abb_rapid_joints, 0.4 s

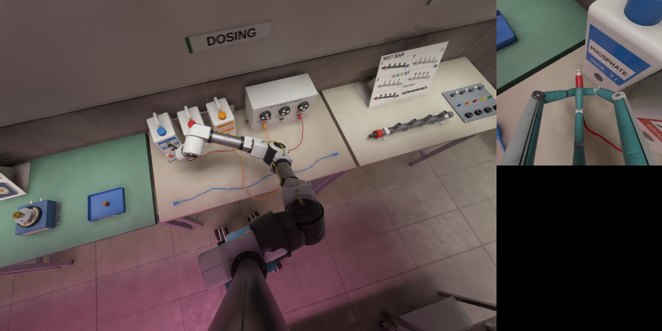R joints 52 16 -59 94 -136 72 -46, 580 162 84, 40 43 -81, 36 -89 -30, 7, tips 0 -7 200, 7 6 200, 12 -7 185. Torso joints 429. Base. Camera 35 -26 1078, 33 -14 -93, -39 -92 0
MoveAbsJ [51.7,16.4,-58.6,93.6,-136.0,72.3,-46.1], vmax, fine, tool0;
g_MoveTo 7.5;
Set_thumb [0.0,-7.2,199.7];
Set_index [7.3,6.3,199.5];
Set_middle [11.7,-7.0,185.5];
Set_torso [429.0];
Set_base [0.0,0.0,0.0];

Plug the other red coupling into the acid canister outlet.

MoveAbsJ [48.5,19.5,-56.6,109.7,-148.6,87.7,-21.2], vmax, fine, tool0;
g_MoveTo 0.0;
Set_thumb [0.0,4.0,196.3];
Set_index [-1.5,-5.9,194.8];
Set_middle [11.3,-6.5,186.0];
Set_base [0.0,0.3,0.0];
